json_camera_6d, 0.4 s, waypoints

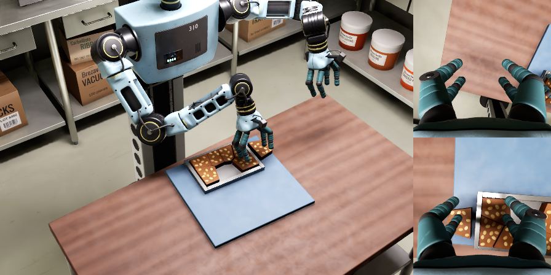R 156 40 1644, 24 89 39, -83 39 -39, 77, tips 19 -47 131, 19 46 131, -19 47 131, -19 -47 131. L 387 -164 1683, 27 84 47, -66 52 -55, 66, tips 19 41 131, 19 -41 131, -19 -40 131, -19 40 131. Base. Camera 1236, 1 -73 -69
{"right": {"position": [0.156, 0.040, 1.644], "rotation": [0.499, 0.233, -0.835, -0.833, 0.394, -0.388], "gripper": 0.077, "thumb": [0.019, -0.047, 0.131], "index": [0.019, 0.046, 0.131], "middle": [-0.019, 0.047, 0.131], "ring": [-0.019, -0.047, 0.131]}, "left": {"position": [0.387, -0.164, 1.683], "rotation": [0.706, 0.160, -0.690, -0.656, 0.516, -0.552], "gripper": 0.066, "thumb": [0.019, 0.041, 0.131], "index": [0.019, -0.041, 0.131], "middle": [-0.019, -0.040, 0.131], "ring": [-0.019, 0.040, 0.131]}, "base": [0.000, 0.000, 0.000]}

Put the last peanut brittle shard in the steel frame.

{"right": {"position": [0.192, 0.013, 1.688], "rotation": [0.495, 0.243, -0.834, -0.844, 0.362, -0.395], "gripper": 0.077, "thumb": [0.019, -0.047, 0.131], "index": [0.019, 0.047, 0.131], "middle": [-0.019, 0.047, 0.131], "ring": [-0.019, -0.048, 0.131]}, "left": {"position": [0.388, -0.164, 1.684], "rotation": [0.706, 0.160, -0.690, -0.656, 0.515, -0.552], "gripper": 0.066, "thumb": [0.019, 0.041, 0.131], "index": [0.019, -0.041, 0.131], "middle": [-0.019, -0.040, 0.131], "ring": [-0.019, 0.040, 0.131]}, "base": [0.000, 0.000, 0.000]}
